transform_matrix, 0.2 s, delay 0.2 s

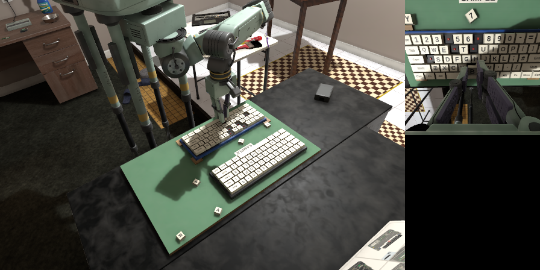R 530 -92 74, 0 0 -100, -31 -95 0, 15. Base. Camera 950 -620 635, -51 51 -69, 77 63 -10
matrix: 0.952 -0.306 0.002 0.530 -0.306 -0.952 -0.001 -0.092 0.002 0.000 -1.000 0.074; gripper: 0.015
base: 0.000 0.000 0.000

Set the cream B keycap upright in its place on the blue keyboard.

matrix: 0.957 -0.289 0.003 0.530 -0.289 -0.957 -0.002 -0.090 0.003 0.001 -1.000 0.072; gripper: 0.011
